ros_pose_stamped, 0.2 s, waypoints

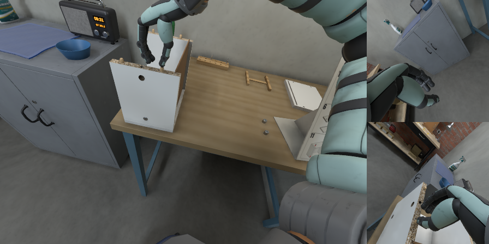R 485 -154 225, 0 0 -100, 83 56 0, 16, tips 13 25 104, 20 54 105, 6 54 105. L 370 658 67, -1 1 -100, -95 32 1, 16, tips 12 -25 105, 20 -54 105, 5 -54 105. Base. Head -30 35. Camera 199 -41 370, 54 -41 -74, -48 -87 13
right_pose: {position: {x: 0.4850, y: -0.1541, z: 0.2251}, orientation: {x: -0.469, y: -0.883, z: 0.001, w: 0.002}}
right_gripper: {position: 0.0161}
right_thumb: {thumb_x: 0.0125, thumb_y: 0.0251, thumb_z: 0.1044}
right_index: {index_x: 0.0203, index_y: 0.0537, index_z: 0.1051}
right_middle: {middle_x: 0.0056, middle_y: 0.0539, middle_z: 0.1048}
left_pose: {position: {x: 0.3695, y: 0.6579, z: 0.0671}, orientation: {x: 0.583, y: -0.813, z: -0.005, w: 0.002}}
left_gripper: {position: 0.0162}
left_thumb: {thumb_x: 0.0124, thumb_y: -0.0248, thumb_z: 0.1048}
left_index: {index_x: 0.0199, index_y: -0.0536, index_z: 0.1052}
left_middle: {middle_x: 0.0053, middle_y: -0.0537, middle_z: 0.1055}
base: {forward: 0.0000, left: 0.0000, turn_left: 0.000}
head: {pan: -0.521, tilt: 0.612}

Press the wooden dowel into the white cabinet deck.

right_pose: {position: {x: 0.4879, y: -0.1550, z: 0.2075}, orientation: {x: -0.470, y: -0.883, z: -0.002, w: 0.000}}
right_gripper: {position: 0.0210}
right_thumb: {thumb_x: 0.0160, thumb_y: 0.0206, thumb_z: 0.1059}
right_index: {index_x: 0.0203, index_y: 0.0538, index_z: 0.1051}
right_middle: {middle_x: 0.0056, middle_y: 0.0540, middle_z: 0.1048}
left_pose: {position: {x: 0.3716, y: 0.6575, z: 0.0671}, orientation: {x: 0.583, y: -0.813, z: -0.006, w: 0.002}}
left_gripper: {position: 0.0161}
left_thumb: {thumb_x: 0.0126, thumb_y: -0.0248, thumb_z: 0.1048}
left_index: {index_x: 0.0199, index_y: -0.0541, index_z: 0.1051}
left_middle: {middle_x: 0.0053, middle_y: -0.0542, middle_z: 0.1055}
head: {pan: -0.520, tilt: 0.612}
